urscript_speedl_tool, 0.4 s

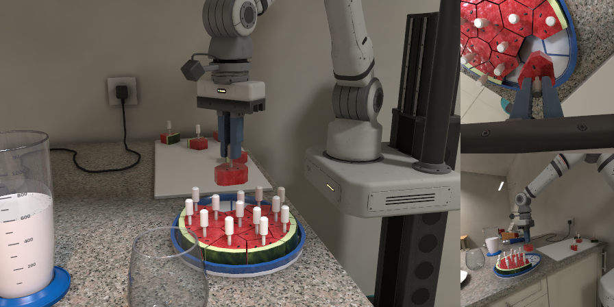R -1 194 688, 0 100 0, -81 0 59, 11. Camera 323, 0 28 96, 100 1 0

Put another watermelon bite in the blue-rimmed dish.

speedl(in_tool([0.026, -0.011, 0.065, 0.00, -0.01, -0.18]), a=5)
rq_move(236)
